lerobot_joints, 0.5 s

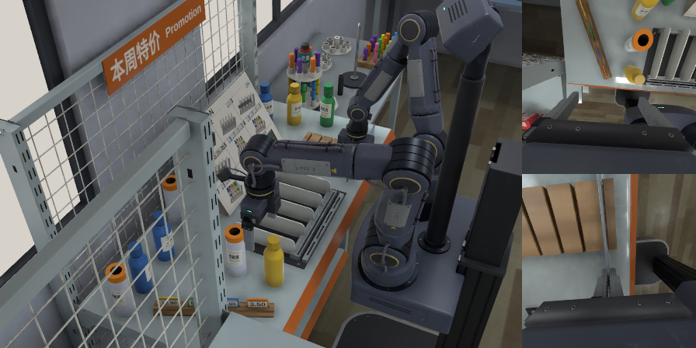R joints 1 18 -18 134 -32 26 101, 300 -283 41, 0 0 -100, -100 -1 0, 3. L joints 6 -6 -2 101 -20 82 -6, 335 346 291, 0 0 -100, 0 -100 0, 110. Torso joints 541. Base. Camera -113 1234 1278, 35 -69 -64, -90 -43 -2
{"right_j1.pos": 0.5, "right_j2.pos": 17.7, "right_j3.pos": -17.6, "right_j4.pos": 134.4, "right_j5.pos": -32.2, "right_j6.pos": 26.2, "right_j7.pos": 101.3, "right_grip.pos": 3, "left_j1.pos": 6.5, "left_j2.pos": -5.7, "left_j3.pos": -2.1, "left_j4.pos": 101.4, "left_j5.pos": -20.2, "left_j6.pos": 81.8, "left_j7.pos": -6.1, "left_grip.pos": 100, "t1.pos": 541.3, "forward.pos": 0.0, "left.pos": 0.0, "turn_left.pos": 0.0}

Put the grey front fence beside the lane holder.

{"right_j1.pos": -2.7, "right_j2.pos": 10.4, "right_j3.pos": -15.6, "right_j4.pos": 134.2, "right_j5.pos": -29.8, "right_j6.pos": 35.0, "right_j7.pos": 101.5, "right_grip.pos": 0, "left_j1.pos": 7.4, "left_j2.pos": -3.4, "left_j3.pos": -3.1, "left_j4.pos": 101.4, "left_j5.pos": -20.3, "left_j6.pos": 79.1, "left_j7.pos": -5.6, "left_grip.pos": 64, "t1.pos": 541.3, "forward.pos": 0.0, "left.pos": 0.1, "turn_left.pos": 0.0}
